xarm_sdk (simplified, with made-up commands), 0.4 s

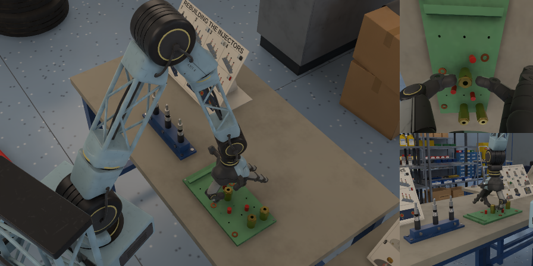R 468 -184 40, 4 -1 -100, 93 -36 4, 38, tips 0 -32 158, 30 123 159, 0 29 160, -30 124 157. Camera -392 -682 1434, 54 39 -74, 58 -81 0
arm.set_servo_cartesian([468.0, -184.3, 39.9, 177.8, 0.0, 68.8])
arm.set_gripper_position(211)
arm.move_thumb(0.0, -32.0, 158.1)
arm.move_index(30.3, 122.5, 159.0)
arm.move_middle(0.0, 29.1, 160.0)
arm.move_ring(-30.3, 124.5, 157.0)

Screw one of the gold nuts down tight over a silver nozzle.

arm.set_servo_cartesian([467.7, -181.8, 39.5, 177.8, 0.0, 68.8])
arm.set_gripper_position(151)
arm.move_thumb(0.0, -26.0, 158.2)
arm.move_index(30.3, 125.0, 156.6)
arm.move_middle(0.0, 23.9, 160.0)
arm.move_ring(-30.3, 124.4, 157.1)
